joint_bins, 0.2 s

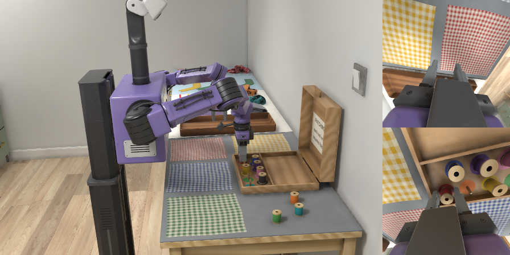R joints 107 -12 59 78 -44 -73 99, 425 130 35, 0 0 -100, 0 -100 0, 38. L joints 160 100 28 136 -47 -127 -4, 348 339 139, 0 0 -100, -100 1 0, 42. Torso joints 670. Base. Camera 230 -1493 762, -1 94 -34, 100 -1 -5

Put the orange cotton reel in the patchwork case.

138 134 132 134 136 122 127 104 128 128 128 128 128 128 128 114 128 128 128 128
